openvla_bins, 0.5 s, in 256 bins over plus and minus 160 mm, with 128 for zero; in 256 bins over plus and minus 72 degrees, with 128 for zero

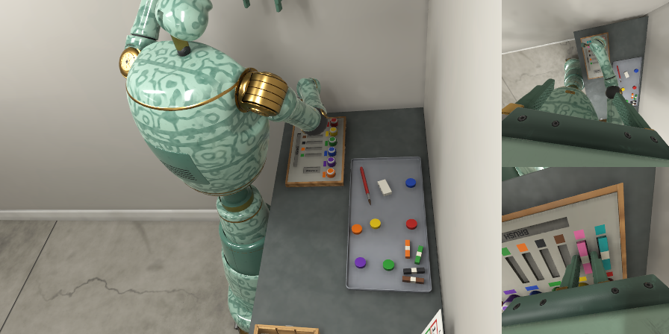R 262 -158 1951, 22 66 72, 15 -75 64, 21. L 36 -506 1499, 23 66 72, 82 27 -51, 110. Base. Camera 1390, -23 -66 -72

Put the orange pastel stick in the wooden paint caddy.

135 136 92 130 135 135 60 128 128 128 128 128 128 255 128 128 128
